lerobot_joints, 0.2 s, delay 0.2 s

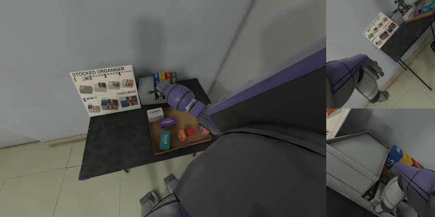R joints 29 26 -18 74 2 -56 46, 528 -332 816, 5 -3 -100, 88 -47 6, 38, tips 15 10 125, 16 81 126, 6 45 63, -10 43 56. L joints -32 20 52 104 90 -68 -86, 176 455 881, 27 3 -96, -81 54 -21, 40, tips 15 -19 124, 24 -74 125, 6 -75 125, -10 -40 66. Torso joints 532. Base. Head -35 55. Camera 72 -41 1416, 47 -33 -82, -57 -82 0
{"right_j1.pos": 29.0, "right_j2.pos": 25.5, "right_j3.pos": -18.2, "right_j4.pos": 73.7, "right_j5.pos": 1.5, "right_j6.pos": -56.3, "right_j7.pos": 46.3, "right_grip.pos": 39, "right_thumb_x.pos": 15.2, "right_thumb_y.pos": 10.1, "right_thumb_z.pos": 124.7, "right_index_x.pos": 15.5, "right_index_y.pos": 81.2, "right_index_z.pos": 125.5, "right_middle_x.pos": 6.4, "right_middle_y.pos": 44.7, "right_middle_z.pos": 62.7, "right_ring_x.pos": -10.1, "right_ring_y.pos": 43.2, "right_ring_z.pos": 55.9, "left_j1.pos": -32.2, "left_j2.pos": 20.1, "left_j3.pos": 51.8, "left_j4.pos": 104.1, "left_j5.pos": 89.8, "left_j6.pos": -68.0, "left_j7.pos": -85.6, "left_grip.pos": 42, "left_thumb_x.pos": 15.3, "left_thumb_y.pos": -19.4, "left_thumb_z.pos": 124.0, "left_index_x.pos": 23.9, "left_index_y.pos": -74.4, "left_index_z.pos": 125.0, "left_middle_x.pos": 6.2, "left_middle_y.pos": -74.9, "left_middle_z.pos": 125.0, "left_ring_x.pos": -10.0, "left_ring_y.pos": -40.1, "left_ring_z.pos": 66.1, "t1.pos": 531.5, "forward.pos": 0.0, "left.pos": 0.0, "turn_left.pos": 0.0, "pan.pos": -34.9, "tilt.pos": 55.1}

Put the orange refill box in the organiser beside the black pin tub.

{"right_j1.pos": 29.2, "right_j2.pos": 27.4, "right_j3.pos": -19.2, "right_j4.pos": 77.2, "right_j5.pos": 3.2, "right_j6.pos": -59.3, "right_j7.pos": 46.9, "right_grip.pos": 40, "right_thumb_x.pos": 15.2, "right_thumb_y.pos": 9.0, "right_thumb_z.pos": 124.7, "right_index_x.pos": 15.7, "right_index_y.pos": 82.4, "right_index_z.pos": 125.5, "right_middle_x.pos": 6.4, "right_middle_y.pos": 44.7, "right_middle_z.pos": 63.7, "right_ring_x.pos": -10.1, "right_ring_y.pos": 43.3, "right_ring_z.pos": 55.9, "left_j1.pos": -32.2, "left_j2.pos": 20.1, "left_j3.pos": 51.8, "left_j4.pos": 104.1, "left_j5.pos": 89.8, "left_j6.pos": -68.0, "left_j7.pos": -85.6, "left_grip.pos": 42, "left_thumb_x.pos": 15.2, "left_thumb_y.pos": -19.5, "left_thumb_z.pos": 124.0, "left_index_x.pos": 23.9, "left_index_y.pos": -74.3, "left_index_z.pos": 124.9, "left_middle_x.pos": 6.2, "left_middle_y.pos": -75.2, "left_middle_z.pos": 125.0, "left_ring_x.pos": -10.0, "left_ring_y.pos": -40.0, "left_ring_z.pos": 66.2, "t1.pos": 531.7, "forward.pos": -0.2, "left.pos": 0.0, "turn_left.pos": 0.0, "pan.pos": -34.9, "tilt.pos": 55.0}
